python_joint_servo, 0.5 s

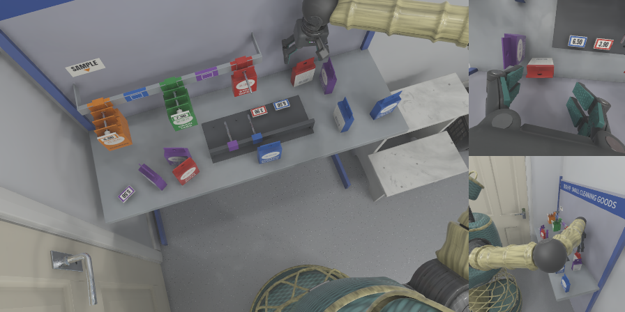R joints 128 46 54 99 108 74 -116, 793 -280 168, 14 -1 -99, 34 94 4, 90. Torso joints 506. Camera 257 143 1115, 33 -10 -94, -43 -90 -5
arm.servo_j([2.228, 0.797, 0.934, 1.725, 1.883, 1.290, -2.024])
arm.gripper.move(0.090)
torso.move(0.506)

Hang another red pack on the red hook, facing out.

arm.servo_j([2.188, 0.821, 0.945, 1.707, 1.856, 1.283, -2.328])
